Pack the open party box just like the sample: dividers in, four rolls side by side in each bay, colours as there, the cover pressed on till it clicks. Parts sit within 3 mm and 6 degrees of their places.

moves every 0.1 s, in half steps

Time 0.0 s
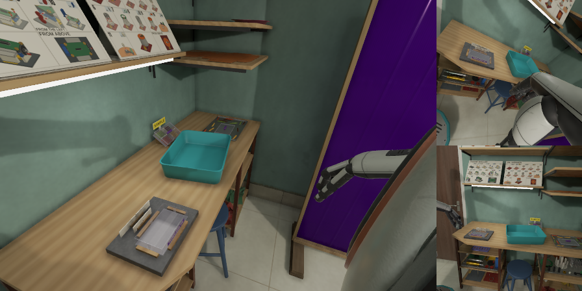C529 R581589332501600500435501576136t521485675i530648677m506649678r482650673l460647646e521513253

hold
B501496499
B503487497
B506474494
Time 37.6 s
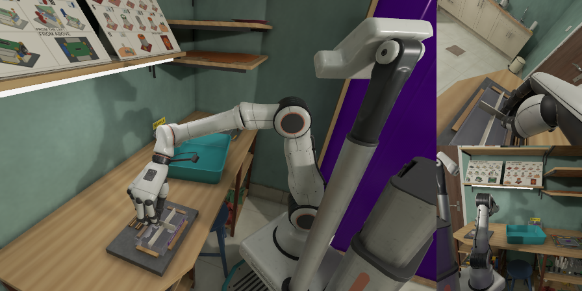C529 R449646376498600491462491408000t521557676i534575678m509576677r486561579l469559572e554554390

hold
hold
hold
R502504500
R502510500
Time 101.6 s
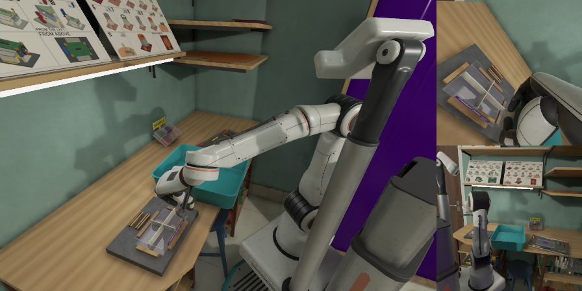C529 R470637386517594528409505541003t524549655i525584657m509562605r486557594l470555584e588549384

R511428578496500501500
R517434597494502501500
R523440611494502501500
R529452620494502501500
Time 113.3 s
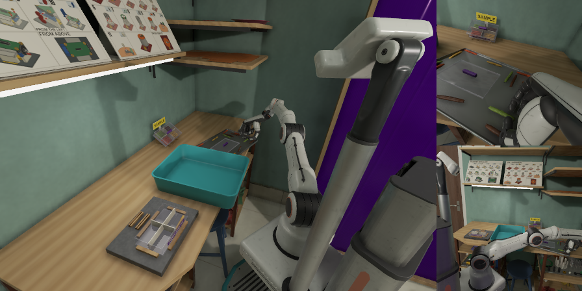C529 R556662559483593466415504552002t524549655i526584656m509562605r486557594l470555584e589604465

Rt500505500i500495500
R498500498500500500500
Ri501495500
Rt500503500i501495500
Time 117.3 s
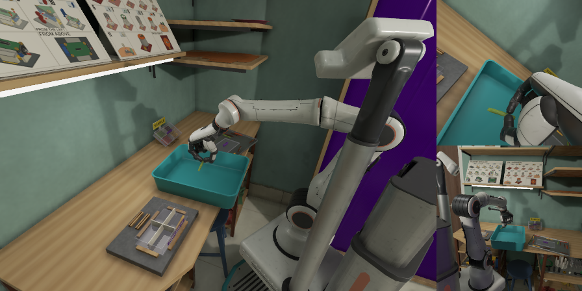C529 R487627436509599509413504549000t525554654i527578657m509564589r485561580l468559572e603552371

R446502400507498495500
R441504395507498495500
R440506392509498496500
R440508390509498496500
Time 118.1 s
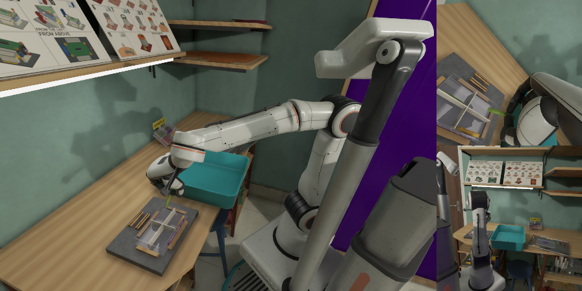C529 R460631388517595525412503547000t525554655i527578657m509564589r485561580l468559572e583549383

R444520399505498497500
R455522418503498496500
R466524436500500498500
R476524457
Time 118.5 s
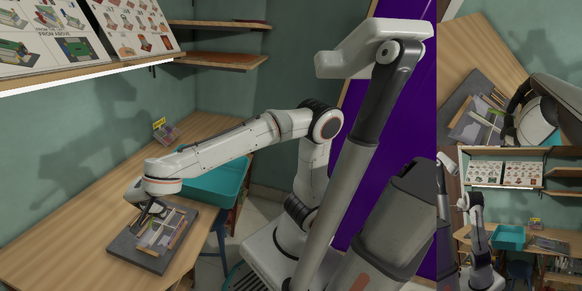C529 R450636371519594529412503547000t525554655i527578657m509564589r485561580l468559572e566551377

R485524475
R494518489
Rt501505498i500495498
R502500502i500496498r500501499
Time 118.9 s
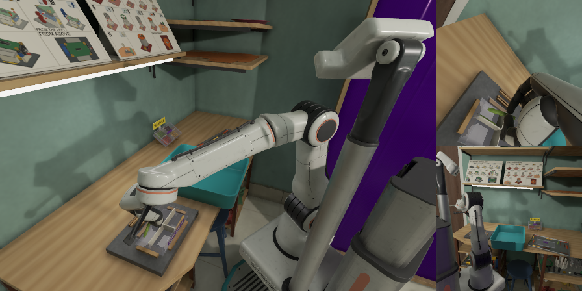C529 R449639368519594528412504547000t524554655i526578657m509564589r485561580l468559572e562552375

Rt501503499i500498499m500500501r500500501l501500501
Rm500499503r500499502l501499502
Rm500499504r500499503l501499503
Rm500499504r500499503l501499503
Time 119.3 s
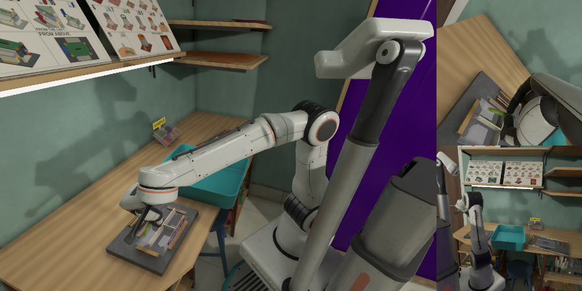C529 R449639368519594528412504547000t525554655i526578657m509563593r486560582l469558575e562552375

R504500503
hold
R502498502
hold
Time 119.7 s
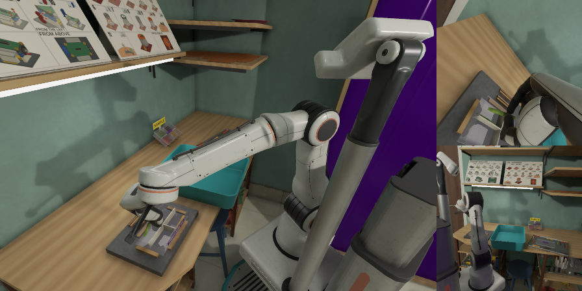C529 R449639369519594528412504547000t525554655i526578657m509562594r486559584l469558576e563552375

hold
R500518500500498500500
R500534498
R501538496500498500500i501497498
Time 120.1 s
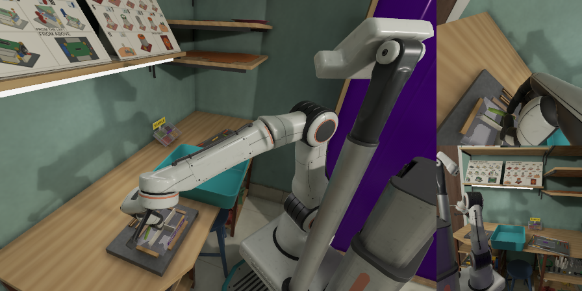C529 R449644368519594528411504546000t525554655i526578657m509562594r486559584l469558576e562552375

R501528496
R500518498
R500508500t500502499i500498499
Rt500501500i500499500
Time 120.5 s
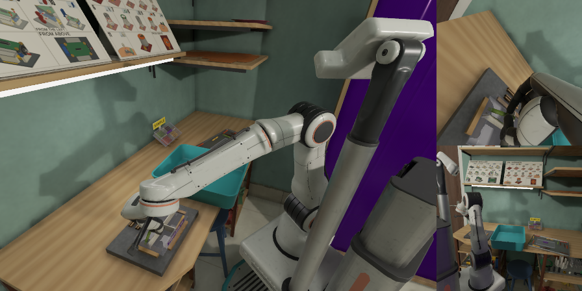C529 R448648368519594528411504546000t525554655i526578657m509562594r486559584l469558576e560552374

Rt500499500i500501500
Rt500498500i500502500
Rt500497500i500502500
Rt500496500i499505500m500500503r500499503l500499502
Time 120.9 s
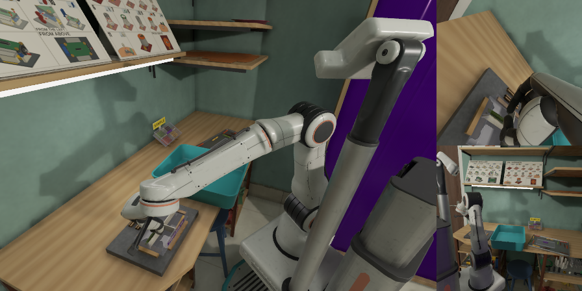C529 R448647368518594528411504546000t525551655i526580657m509562594r486559584l469558576e560552374

Rm500499507r500497504l501498504
Rm500499508r500497505l501498504
Rm499500506r500498504l501498504
Rr500500503l500500502
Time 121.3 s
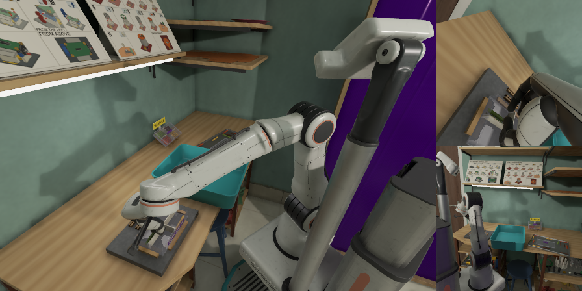C529 R448647368518594528411504546002t525549655i526584657m509561603r486556590l470555581e560552374

Rm500501503r500500503l501500503
hold
Rr500501502l501500502
hold
R504486503r500501501
R505470507
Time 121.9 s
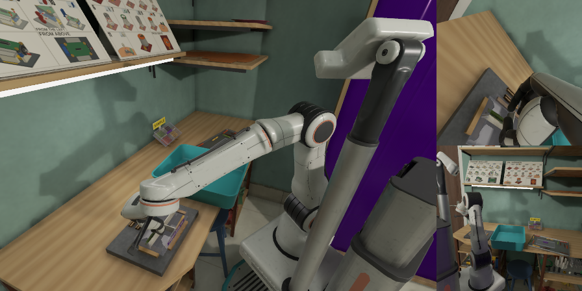C529 R448647368518594528411504546003t525549655i526584657m509562605r486557593l470555584e561552374

R511454518498500500500
R520446533496500501500
R532442555493498503500
R544444576493498503500
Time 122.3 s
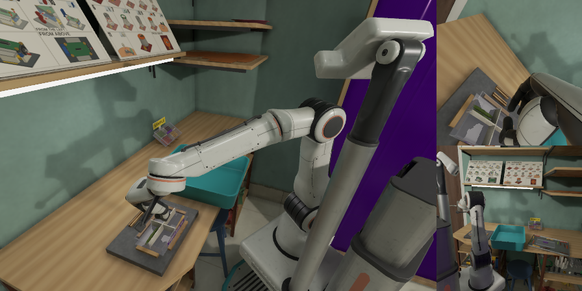C529 R452636375517595526411504545003t525549655i526584657m509562605r486557594l470555584e570550379

R554450596491498504500
R560460608491498506500
R565472613489498506500
R565484613489500506500
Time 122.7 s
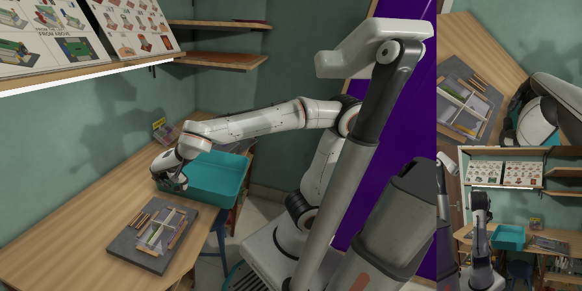C529 R465627397513598518410504543003t525549655i526584657m509562605r486557594l470555584e591549384

R565492613489500506500
R564498609489498506500
R561502604491498506500
R557504601491498506500
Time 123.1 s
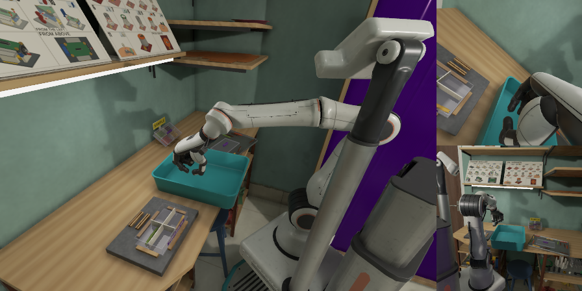C529 R478627420508599508409503541003t525549655i526584657m509562605r486557594l470555584e605552377

R554504596491498506500
R553504594491500506500
R553504594491500504500
R554506596491498504500
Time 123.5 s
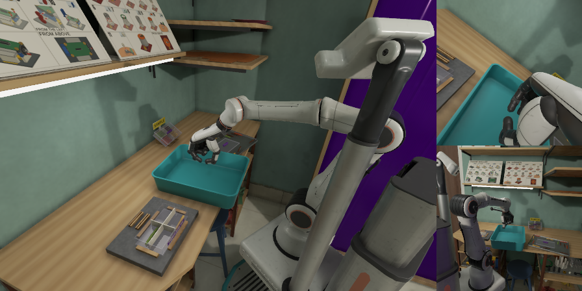C529 R490628441503600500408502540003t525549655i526584657m509562605r486557594l470555584e601552368

R557508601491498506500
R561508606489498506500
R563510612487498506500
R565510617487498506500
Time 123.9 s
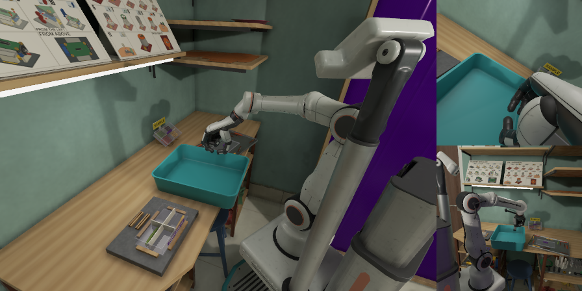C529 R503630463497599490407501538003t525549655i526584657m509562605r486557594l470555584e588550374

R565512617487498504500
R567514617487498504500
R567516617487496504500
R565520613487496504500
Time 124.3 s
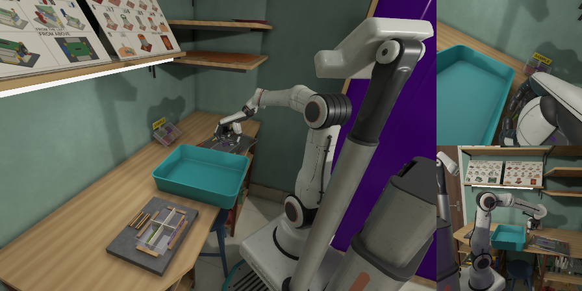C529 R517632489492598479406500535003t525549655i526584657m509562605r486557594l470555584e579550397

R563526612487498504500
R563534612489498504500
R562542610489498504500
R556548599489498502500
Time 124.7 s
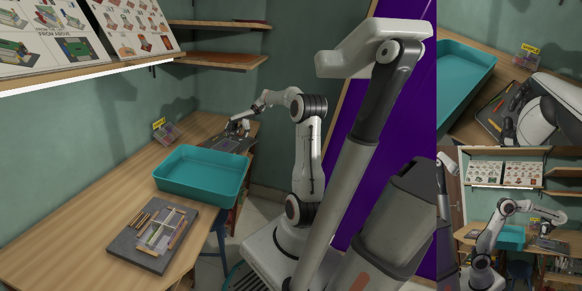C529 R531639513489595470406499534003t525549655i526584657m509562605r486557594l470555584e579560425

R548554587492498500500
R537554569496500501500
R527552548498500502500
R515542527
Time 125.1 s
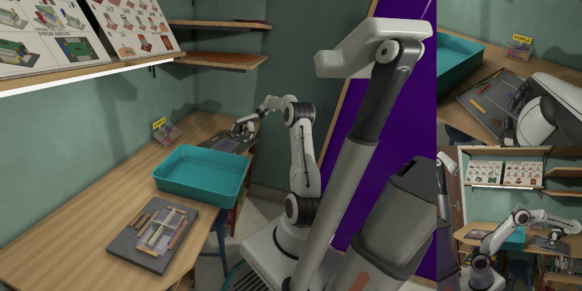C529 R541651529487592464406499533003t525549655i526584657m509562605r486557594l470555584e582573444

R506534511500500498500
R501522504
hold
hold
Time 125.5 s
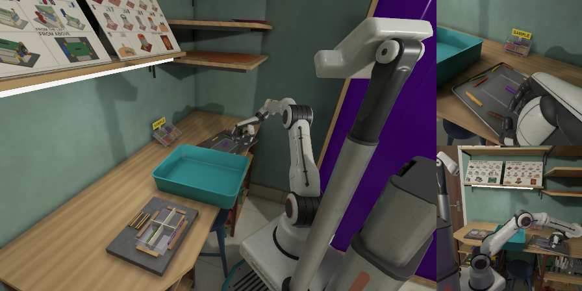C529 R542656531487592464406500533003t525549655i526584657m509562605r486557594l470555584e582576447

hold
hold
hold
R499498496
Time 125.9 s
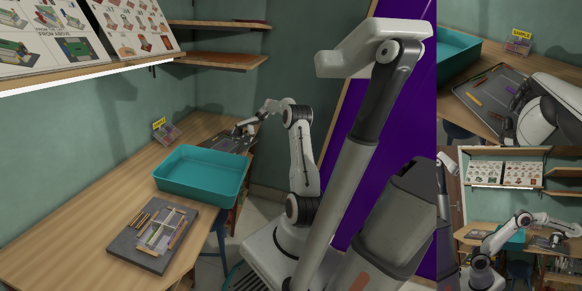C529 R542656531487593464406500533003t525549655i526584657m509562605r486557594l470555584e582576446

R497498493
hold
hold
hold
R500512498
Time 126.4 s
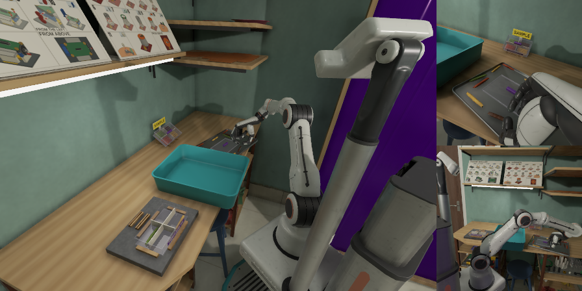C529 R541656530487593464406500533003t525549655i526584657m509562605r486557594l470555584e582575446

R500526498500498502500
R500528498
R500520498
R500512498
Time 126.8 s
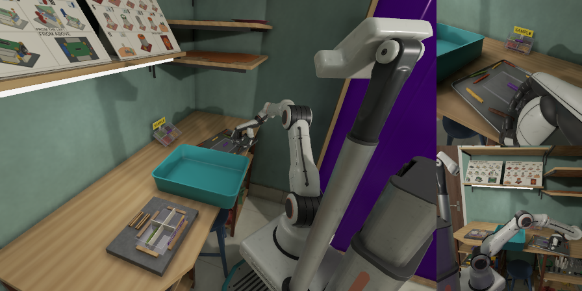C529 R541661530487592464405499532003t525549655i526584657m509562605r486557594l470555584e582577448

R500508498
hold
Rt499500500
hold
Rt499503500i500497500
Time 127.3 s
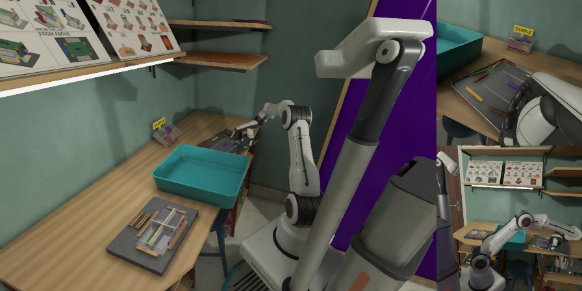C529 R541662530487592464405500532002t525549654i526584657m509562605r486557594l470555584e582577448

Rt499505500i500495500
Ri500495500
Rt499504500i501494500
Ri501494500
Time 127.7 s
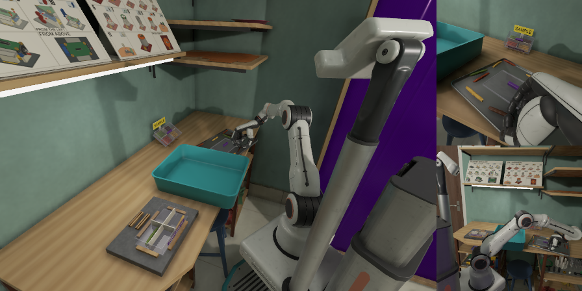C529 R541662530488592464405500532000t525553655i526578657m509562605r486557594l470555584e582577448

Rt499504500
Rt499501498i500498498
Rt500504497i500496497m500500497r500500498l500501498
Rt500506496i501494496m500499495r500500496l501500496
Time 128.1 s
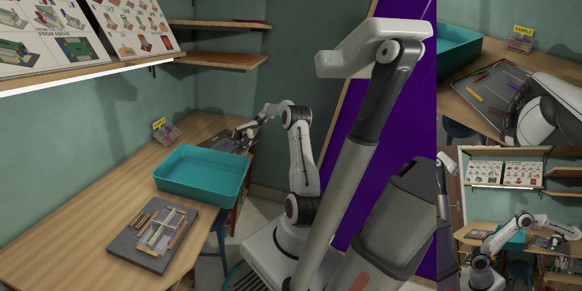C529 R541662530487592464405499532000t525553655i526577657m509562604r486557592l470556583e582577448

Rr500500496l501501496
Rm500500495r500500496l501501496
Rm500500495r500500496l501501496
Rm500500496r500501496l500501497
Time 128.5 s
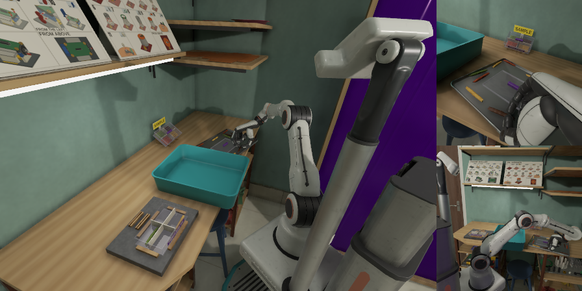C529 R541662530487592464405499532000t525553655i526577657m509562597r486557587l470557578e582577448

Rm500500496r500501496l500501497
Rm500500496r500501496l500501497
Rt501506497m500500496r499501496l500501497
R498494498m500501496l500501497
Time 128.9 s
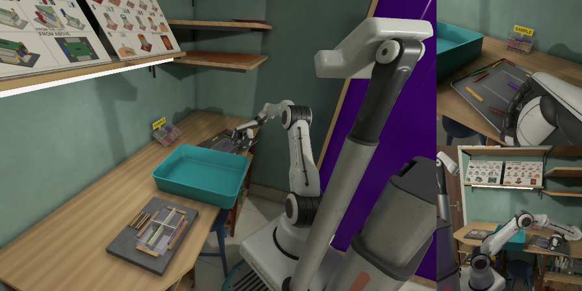C529 R541662530487592464405499532000t525553655i526577657m510562592r486558582l469558574e582577448

R499482496r499502498
R494462489i501495497m500502498r500502498l500501499
R490446478502500500500t500504498i500497498r500502499
R479436461504500499500t500503499i500498499m500500502r500501501l501499502
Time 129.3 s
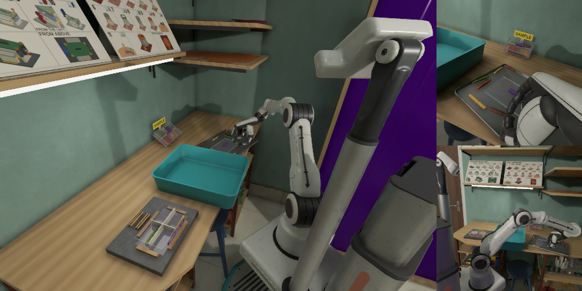C529 R540654527487593465405499532000t525553655i526577657m510564589r486560580l469560572e582574444

R468428445505500497500m500499503r500500503
R456424424509500498500t501504498i501497498
R449428408511500496500t501505498i501496498r499500500
R445436397511500494500m500501499r500501498l500501499
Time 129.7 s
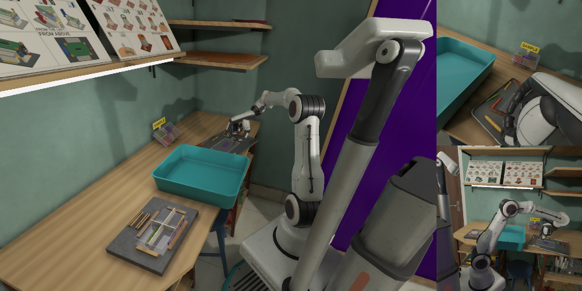C529 R529639510490595472405499533000t525553655i526577657m510563592r485560582l469558575e579559425

R442446393513500496500t501506497i501495497m500501498l500501498
R440456390513500496500i501494497r500501498
R437462388513500494500m500500498
R435470383516500493500
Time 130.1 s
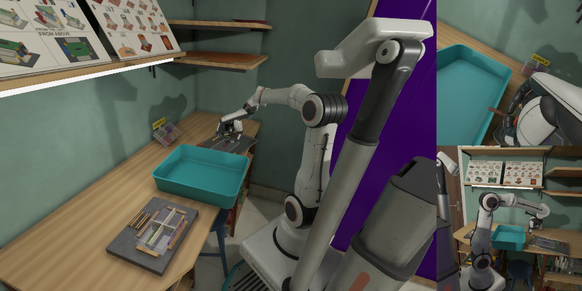C529 R516630487494598483406500533000t525553655i526577657m510564589r486561580l469559573e579550397

R437478384518502493500r500500499
R439482386517502495500
R439482386515500495500
R440484390515500495500
